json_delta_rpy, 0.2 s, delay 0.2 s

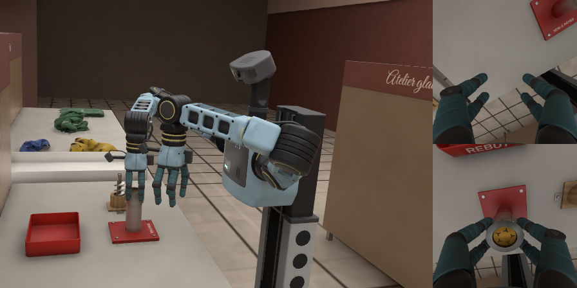R 439 -1 131, 0 0 -100, -15 -99 0, 37, tips 20 -26 130, 19 27 130, -19 26 130, -19 -27 131. L 391 248 212, 0 0 -100, -56 -83 0, 56, tips 19 36 131, 19 -36 132, -19 -36 132, -19 36 131. Base. Camera 653 1243 580, -34 -91 -22, -94 33 8

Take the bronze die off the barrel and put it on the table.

{"right": {"rotation": {"roll": -0.1, "pitch": 0.2, "yaw": 24.1}, "grip": 0.20}}
